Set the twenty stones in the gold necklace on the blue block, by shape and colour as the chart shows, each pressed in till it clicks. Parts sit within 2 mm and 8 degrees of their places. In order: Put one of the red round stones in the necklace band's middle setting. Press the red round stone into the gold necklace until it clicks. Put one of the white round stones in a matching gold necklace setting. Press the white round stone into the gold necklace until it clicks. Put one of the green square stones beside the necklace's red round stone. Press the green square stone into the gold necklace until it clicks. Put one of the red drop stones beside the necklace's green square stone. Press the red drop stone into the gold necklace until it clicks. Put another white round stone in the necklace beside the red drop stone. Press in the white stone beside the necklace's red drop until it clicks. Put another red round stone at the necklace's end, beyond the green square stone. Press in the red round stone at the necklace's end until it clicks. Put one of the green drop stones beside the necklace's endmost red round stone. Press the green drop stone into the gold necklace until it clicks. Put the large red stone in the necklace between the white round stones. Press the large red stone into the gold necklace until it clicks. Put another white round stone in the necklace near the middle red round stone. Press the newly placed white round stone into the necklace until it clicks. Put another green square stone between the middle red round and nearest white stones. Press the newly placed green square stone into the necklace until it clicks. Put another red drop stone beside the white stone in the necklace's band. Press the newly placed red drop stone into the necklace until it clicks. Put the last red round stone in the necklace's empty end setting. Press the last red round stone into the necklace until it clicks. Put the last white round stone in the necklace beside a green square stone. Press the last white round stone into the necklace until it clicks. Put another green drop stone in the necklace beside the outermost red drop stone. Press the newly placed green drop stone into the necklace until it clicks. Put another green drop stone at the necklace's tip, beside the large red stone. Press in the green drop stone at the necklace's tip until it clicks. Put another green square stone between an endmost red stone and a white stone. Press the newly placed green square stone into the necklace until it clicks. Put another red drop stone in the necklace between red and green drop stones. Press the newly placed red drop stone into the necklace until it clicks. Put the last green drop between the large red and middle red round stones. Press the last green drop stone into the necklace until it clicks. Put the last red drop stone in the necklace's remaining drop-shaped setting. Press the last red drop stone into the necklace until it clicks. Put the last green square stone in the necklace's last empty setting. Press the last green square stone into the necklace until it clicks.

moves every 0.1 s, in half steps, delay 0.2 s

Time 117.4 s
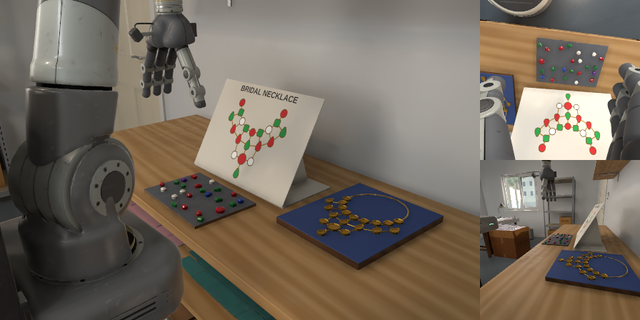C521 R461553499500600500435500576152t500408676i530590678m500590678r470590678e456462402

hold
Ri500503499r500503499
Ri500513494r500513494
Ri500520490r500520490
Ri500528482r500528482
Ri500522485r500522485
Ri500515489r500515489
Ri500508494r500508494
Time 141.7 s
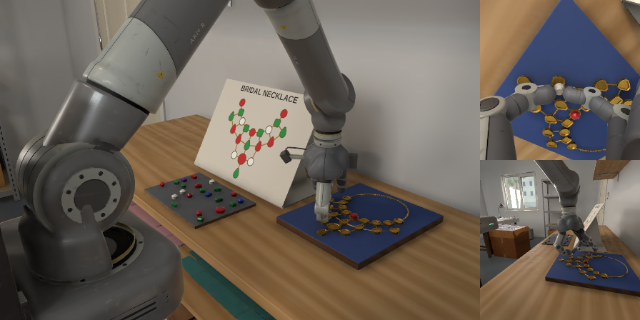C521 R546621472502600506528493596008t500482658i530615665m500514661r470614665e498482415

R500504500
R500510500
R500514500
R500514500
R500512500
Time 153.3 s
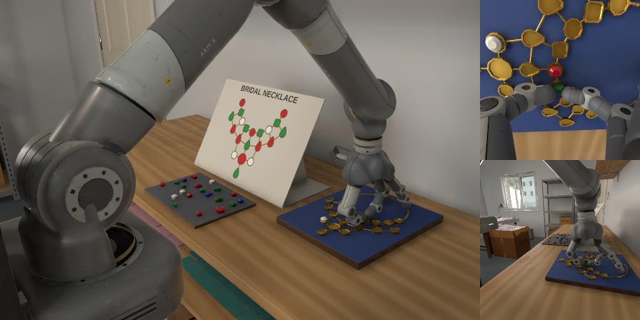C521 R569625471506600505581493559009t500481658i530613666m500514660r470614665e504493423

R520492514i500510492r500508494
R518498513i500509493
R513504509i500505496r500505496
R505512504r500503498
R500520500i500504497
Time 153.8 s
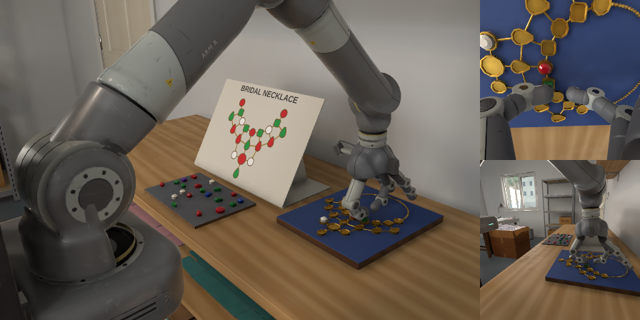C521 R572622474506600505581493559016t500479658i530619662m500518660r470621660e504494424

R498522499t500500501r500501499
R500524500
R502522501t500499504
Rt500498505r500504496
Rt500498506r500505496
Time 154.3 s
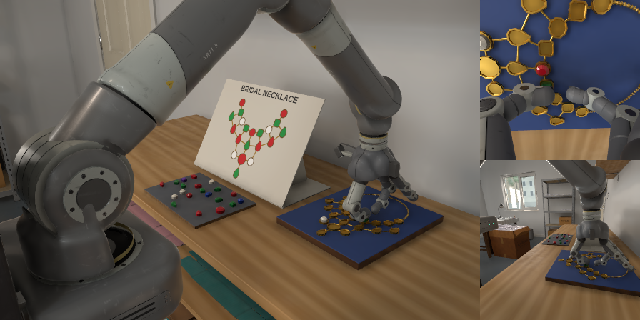C521 R573624474505600505581493559014t500481654i530624658m500518660r470622659e506496424

hold
Rt500497507
R502514501t500496508r500501499
R502508501
R502502501t500495508
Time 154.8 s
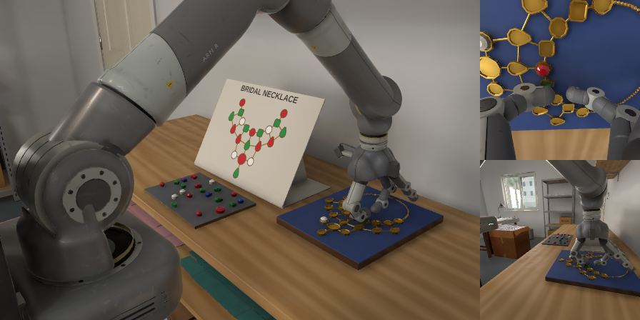C521 R573624474505600504581493559014t500481655i530624657m500518660r470625657e506496424

R499496502500502500500
R482492503500512500500
R461490506501522498500t500496503
R433494511500536497500t500497501
R413496515498548499500t500501497
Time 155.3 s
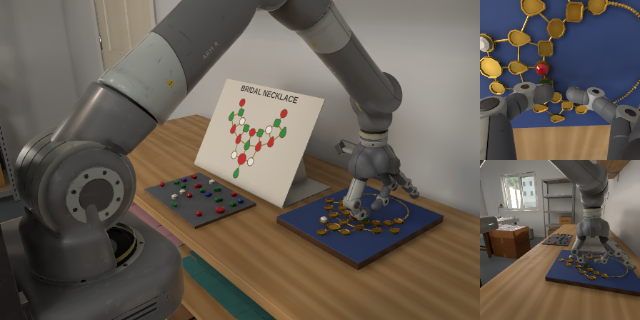C521 R572622474505600504583494555016t500479662i530624657m500518660r470625657e504494424

R397498520500554500500t500502496
R386494523500556500500t500503496
R381492525500554500500
R382492528499548502500t500501498
R383492529499542502500
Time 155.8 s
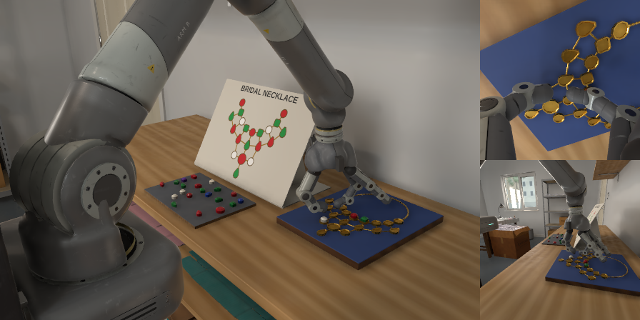C521 R547621478507600502599493514016t500479660i530624657m500518660r470625657e486485430

R383492532499536502500
R385494536499526502500
R387496540497518500500
R390496546
R391496551500500500500
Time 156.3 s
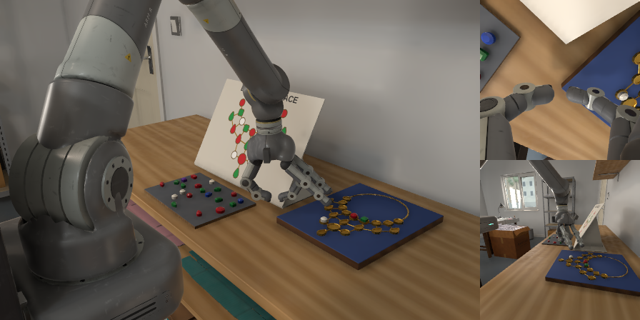C521 R515618487507600499597493476015t500480658i530624657m500518660r470625657e464480435

R394500557502490501500
R397504562500480500500
R400506567500470500500
R404508573499464502500
R407508575500460503500
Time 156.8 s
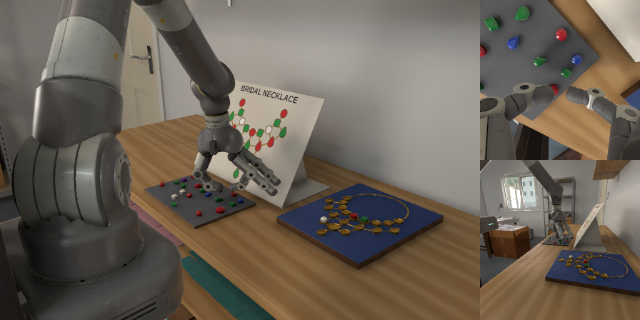C521 R485618501508600499598492479015t500480658i530624657m500518660r470625657e448481438

R408510577502456501500
R408510577502452501500
R409508575502452501500
R416506570502454501500
R425502560500458500500
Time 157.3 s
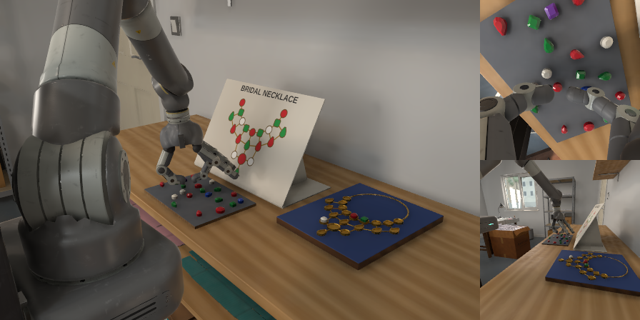C521 R459620522507600501598493519015t500480658i530624657m500518660r470625657e440489446

R445506543503468500500
R463510528503478500500
R481506513502488501500
R495502503
hold
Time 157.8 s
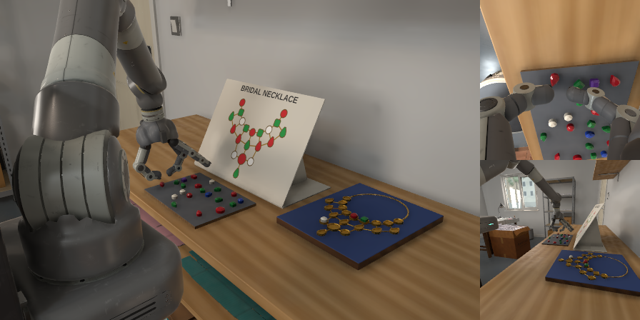C521 R441622537507600504585492551015t500480658i530624657m500518660r470625657e436497453

hold
R498510499500504500500
R497518497500508500500
R498522496
R500520497
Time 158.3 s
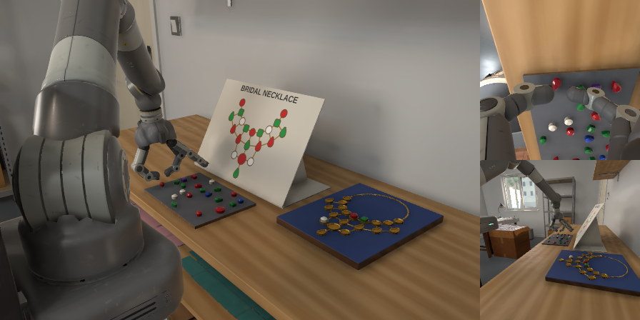C521 R440623537506600504585493552015t500480658i530624657m500518660r470625657e436498453

R501514498
R500508500
R500504500
hold
hold
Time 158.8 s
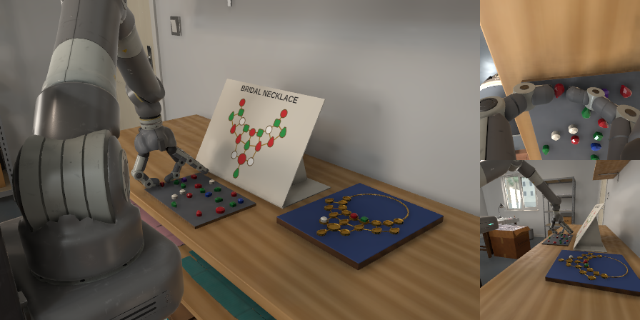C521 R440628537506600504586493550015t500480658i530624657m500518660r470625657e435500455

Rt500504500m500495500
hold
Rt500504500m500495500
Rt500504500m500495500
Rt500499500m500499499
Rt500500499i500497503m500497498r500497503
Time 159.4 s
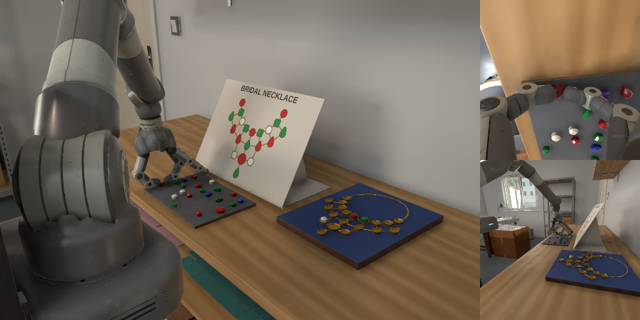C521 R440628537506600504586493550008t500483658i530624657m500514661r470625657e435500455

Ri500494505r500495504
R500496500t500502499i500493506m500497499r500495504
R500488500i500496503r500496503
R500478500i500496503r500495504
R503472497i500496503r500495504
R515474486500490500500
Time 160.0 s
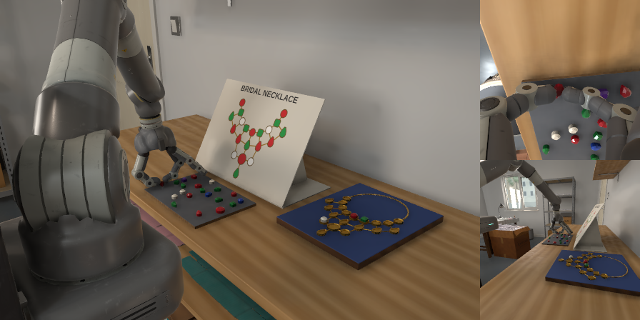C521 R440627537506600504586493550007t500483658i530618662m500513660r470620661e435500454

R532478472500476500500
R553488456500462500500
R571494442499450502500
R588494431499440502500
R598488426500436500500
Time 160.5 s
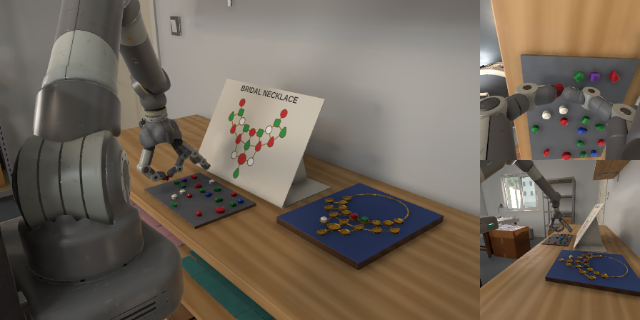C521 R446621531506600505577492564006t500483658i530615665m500513660r470615665e441492449

R603488425498436499500
R606490428497436500500
R608494432499436502500
R611496434499434502500
R611500434497432500500
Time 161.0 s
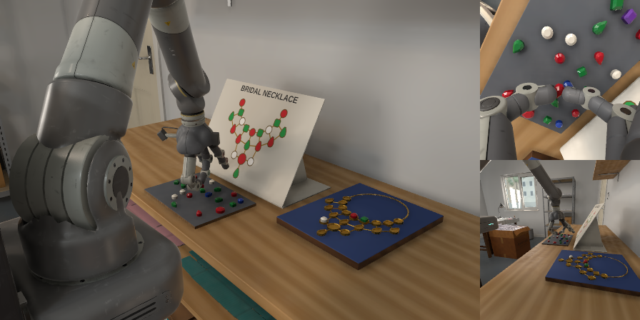C521 R473619511502600507527493596006t500483658i530615665m500513660r470615665e462481436

R611502437500432500500
R611504437500432500500
R611504437500434500500
R610506439497438500500
R612506440498442499500
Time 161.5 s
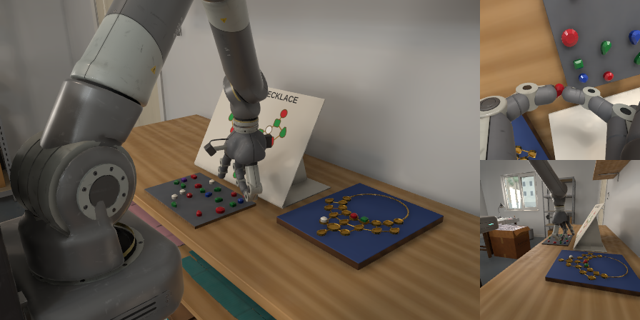C521 R503619494497600507463492592006t500483658i530615665m500513660r470615665e485479423

R612506440500452500500
R614504440500462500500
R613504441500474500500
R611502447500484500500
R604502452498496499500
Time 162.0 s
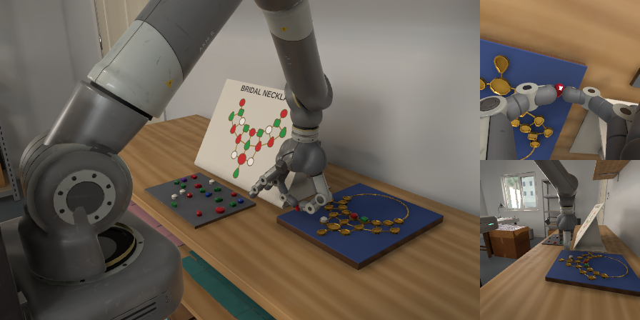C521 R531620478494600505425493565006t500483658i530615665m500513660r470615665e503484410

R593502459498506499500
R569500472500510500500
R547500482500510500500
R523500491500506497500
R507500498
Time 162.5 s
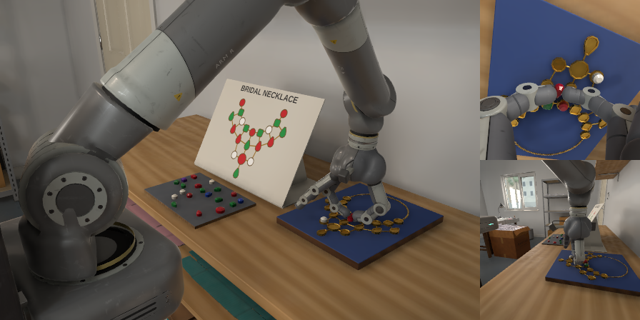C521 R560621465493600504421492560006t500483658i530615665m500513660r470615665e514491403

hold
hold
R500508500
R500514503
R500514503
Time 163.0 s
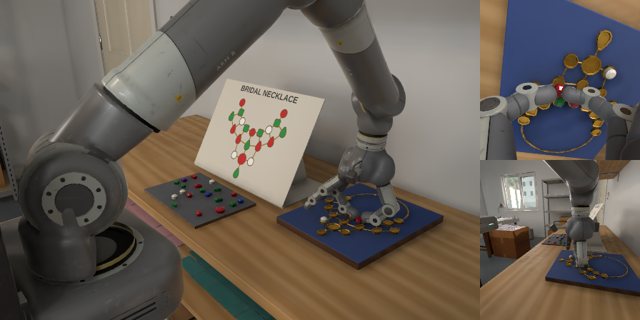C521 R564621464494600504422493562006t500483658i530615665m500513660r470615665e515492402

R502512501
R500510500
R500508500
hold
hold
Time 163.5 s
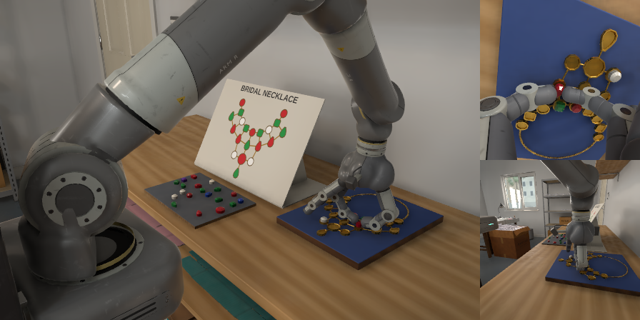C521 R564624464495600504422493562006t500483658i530615665m500513660r470615665e516493403

R498504499m500498499
Rt500501500m500499500
R500502500t500499500m500501500
R500498500t500497500m500502500
R500494500t500496500m500504500
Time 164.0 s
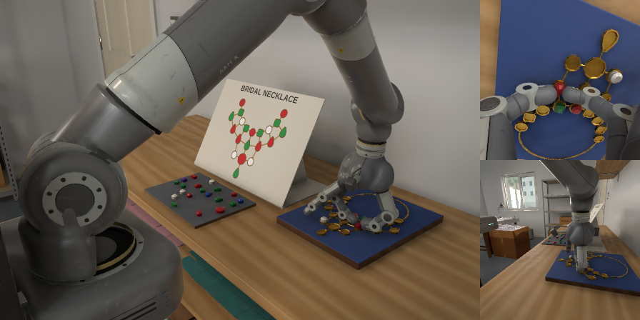C521 R564625464495600504422493562006t500483658i530615665m500513660r470615665e516494403

R497488503i500502498m500505500r500502498
R489486509i500506495r500506495
R481490516i500508494m500502500r500508494
R483496517i500507494r500507494
R488504511i500504496r500504496
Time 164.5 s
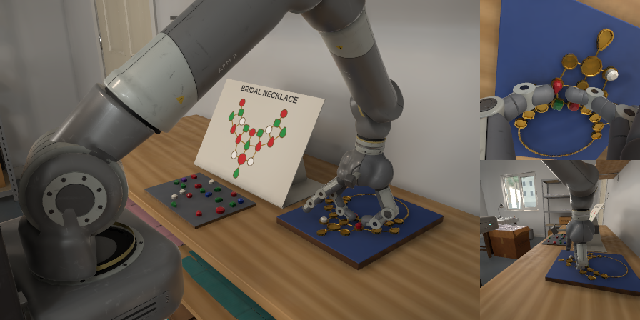C521 R563623465495600504422493562014t500480658i530616664m500518660r470616664e515493403

R496512505
R500518500i500505496r500505496
R501522498i500505496r500505496
R498524499
R497522500t500498504i500503497r500503497
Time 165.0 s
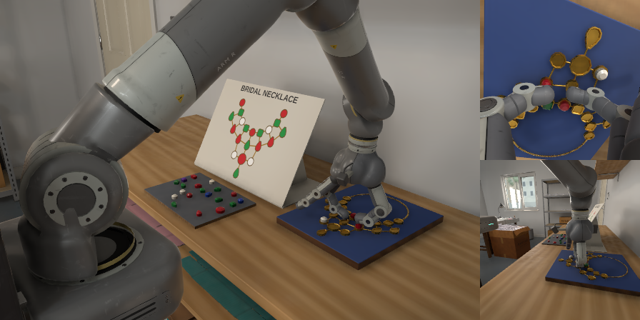C521 R560623467495600504422494563014t500481656i530619662m500518660r470619662e515493405

Rt500497506
R496518502t500496507
Rt500495508
Rt500494508
R496514502t500493509
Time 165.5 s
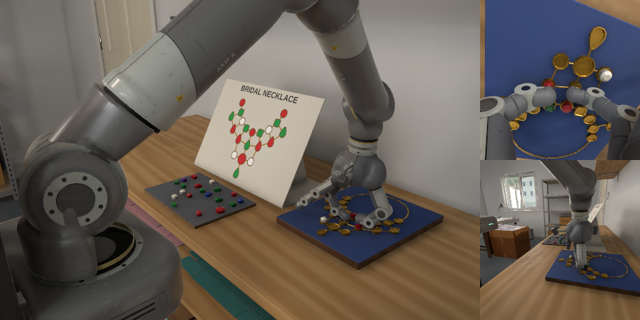C521 R561624467496600504422494563012t500483654i530624657m500518660r470624657e515493405

R496508502t500492509
R497500500t500492508
R496496502500496503500
R485492505500488503500t500493505
R467490514502480501500
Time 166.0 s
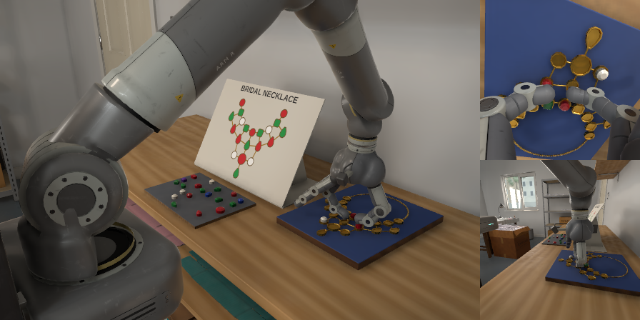C521 R560623467496600504422494563014t500481658i530624657m500518660r470624657e514492405

R441494529502476501500t500498501
R424498543500474500500t500503496
R409498557500482500500t500505495
R402494566500492500500t500505495
R402492572
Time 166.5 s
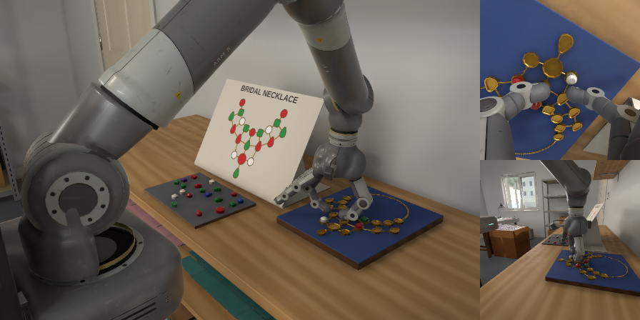C521 R548621473494600503412493547020t500475663i530624657m500518660r470624657e511489407

R404494576499504502500
R407496578500510503500
R410498581502512501500
R411500582500512500500
R412502585500510500500
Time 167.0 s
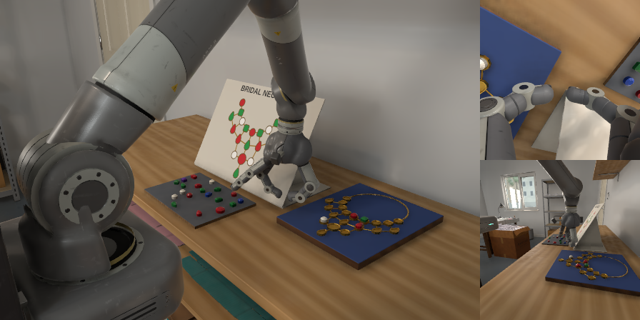C521 R522620493494600503412493547016t500479658i530624657m500518660r470624657e501488419

R412504585500508500500
R413504583503508500500
R414506585
R416506583502502501500
R421504577
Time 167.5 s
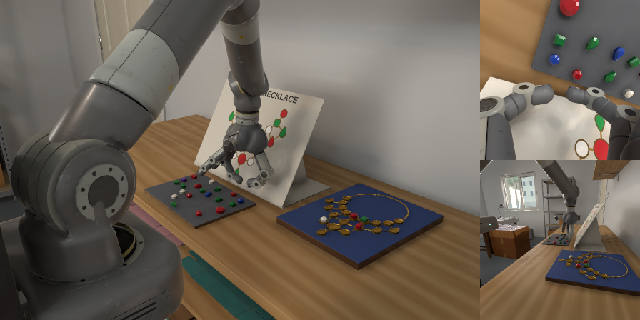C521 R497620516494600503417493556016t500479658i530624657m500518660r470624657e490493435

R432502568
R447504550
R464510533
R484508515
R496502505
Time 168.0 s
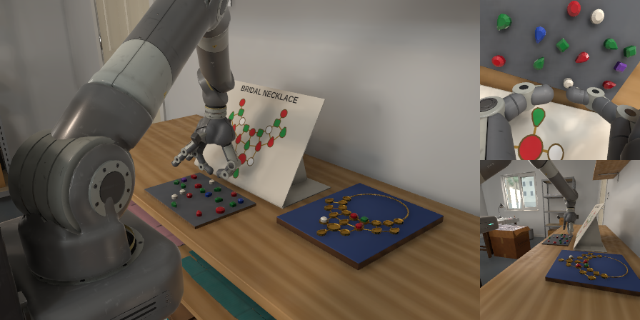C521 R477622536494600503418493557016t500479658i530624657m500518660r470625657e480502449

hold
hold
R503510500
R503518500
R503522500
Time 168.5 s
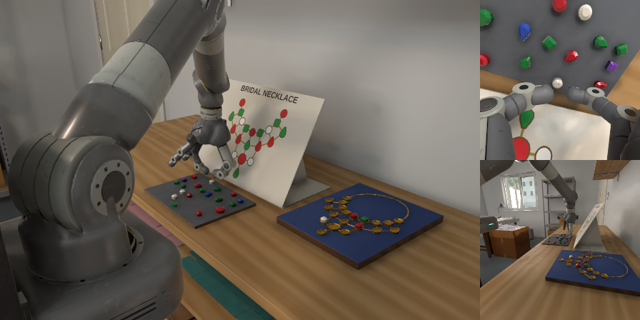C521 R475623538494600504418493557016t500479658i530624657m500518660r470625657e479503450

R500518500
R500514500
R500510500
hold
hold
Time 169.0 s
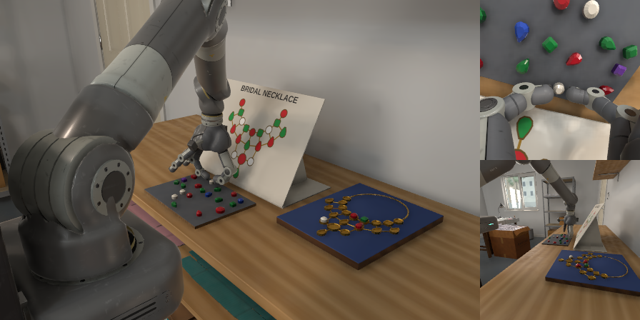C521 R476628538494600504418493557016t500479658i530624657m500518660r470625657e480506452

hold
Rt500504500m500495500
hold
Rt500504500m500495500
Rt500504500m500498500
Rt500500499i500498502m500497498r500498502
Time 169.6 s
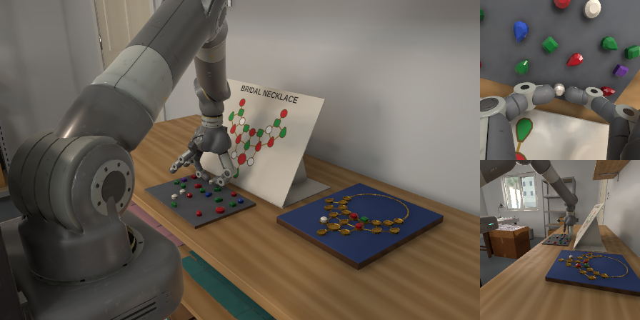C521 R476628538494600504418493557012t500481658i530624657m500516660r470625657e480506452

Ri500495504r500495505
R500498500i500493506r500493506
R501494498500498497500t500501499i500494505m500497499
R501484498i500495504r500497502
R498474499500500500500i500496503r500497502
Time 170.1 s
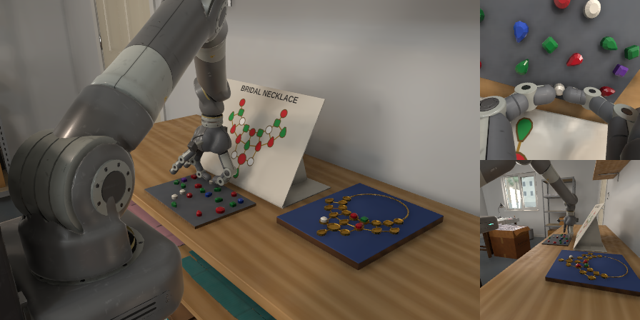C521 R476628538494600504418493557009t500482658i530620660m500514660r470621661e480506452

R508472494r500497502
R521474481r500497502
R537482463i500499501
R554492446
R570498431500498500500
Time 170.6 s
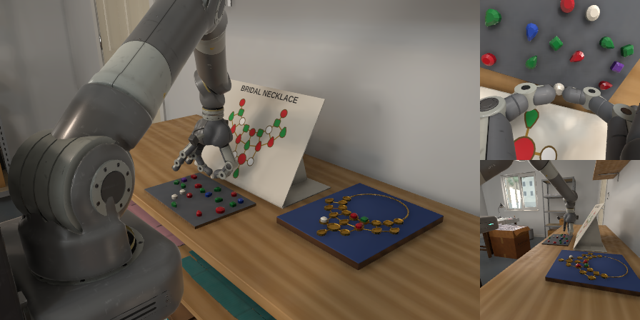C521 R478622536495600504417493556009t500482658i530615665m500513660r470615664e480502449

R580496421
R586492415
R587492414499498502500
R587492414
R588494412
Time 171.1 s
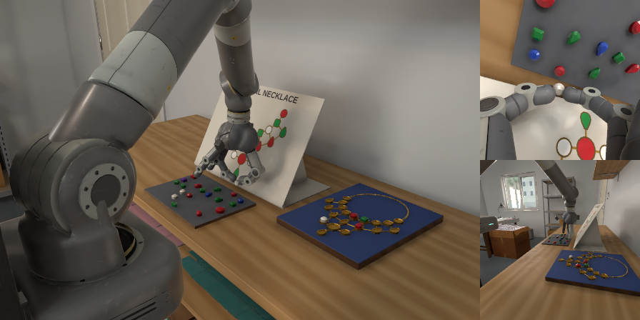C521 R497620517495600505417493555009t500482658i530614665m500513660r470614665e490492435

R585496412498498499500
R587498414
R586498415
R587502414
R587504414499498502500
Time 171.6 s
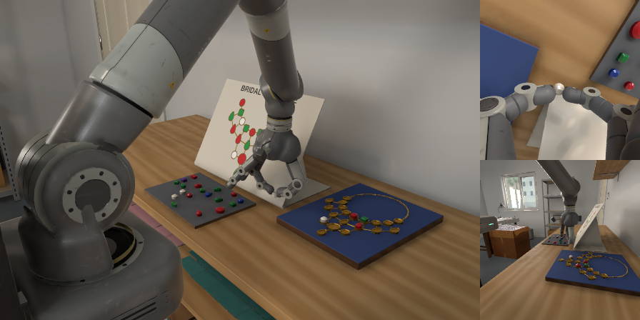C521 R521619493495600504416493553009t500482658i530614665m500513660r470614665e499486419

R586504415
R582504420
R574504426498500499500
R561504441
R545504457
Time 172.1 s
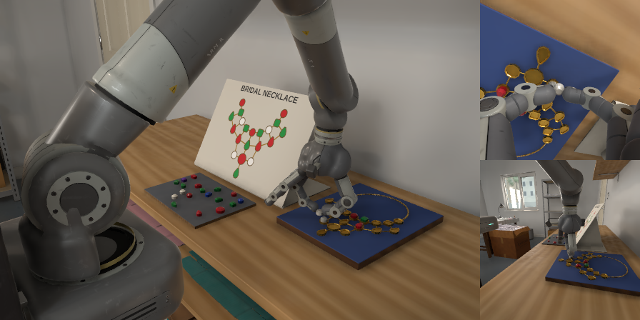C521 R544620470494600504415492552009t500482658i530614665m500513660r470614665e508486404

R526504472500498500500
hold
R501500498498500499500
hold
hold
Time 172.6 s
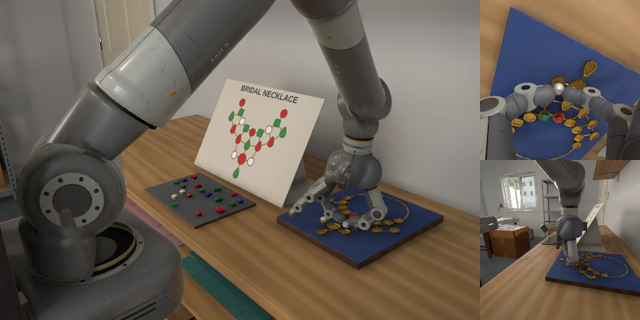C521 R555621459494600504415492552009t500482658i530614665m500513660r470614665e512487399

R500506500
R499514502
R499516502
R500512500
R500508500
